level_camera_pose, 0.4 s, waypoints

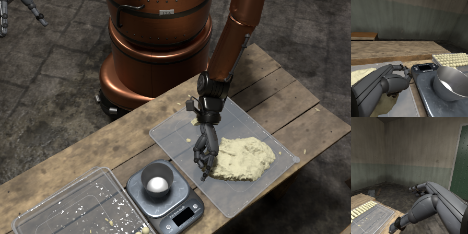R -336 629 680, 38 60 -71, -73 -28 -62, 81, tips 13 -10 103, 18 89 104, 3 90 105, -11 90 102. L 63 922 484, -65 62 -44, -67 -20 72, 0, tips 27 -66 79, 23 -92 102, 5 -34 54, -8 -32 50. Camera 988, 2 82 57, 100 -2 0
R416657420538560429427472438081t500500500i500500500m500500500r500500500 L516730371435562456433480572000t500500500i500500500m500500500r500500500

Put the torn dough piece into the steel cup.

L526732409445562444426494567000t500501500i501500500
